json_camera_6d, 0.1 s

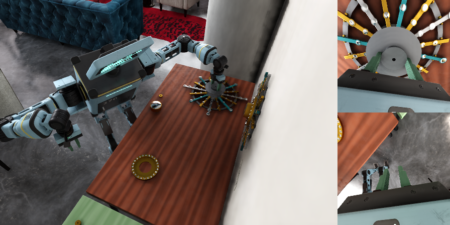R -469 171 1089, 0 68 74, -82 42 -38, 26. L 337 -188 1569, 1 67 74, 44 66 -61, 65. Base. Camera 1120, 0 -67 -74
{"right": {"position": [-0.469, 0.171, 1.089], "rotation": [0.571, 0.604, -0.556, -0.821, 0.423, -0.384], "gripper": 0.026}, "left": {"position": [0.337, -0.188, 1.569], "rotation": [0.900, -0.329, 0.287, 0.437, 0.663, -0.609], "gripper": 0.065}, "base": [0.000, 0.000, 0.000]}

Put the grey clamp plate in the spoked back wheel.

{"right": {"position": [-0.469, 0.171, 1.089], "rotation": [0.571, 0.604, -0.556, -0.821, 0.423, -0.384], "gripper": 0.026}, "left": {"position": [0.340, -0.189, 1.575], "rotation": [0.899, -0.332, 0.285, 0.437, 0.664, -0.607], "gripper": 0.055}, "base": [0.000, 0.000, 0.000]}
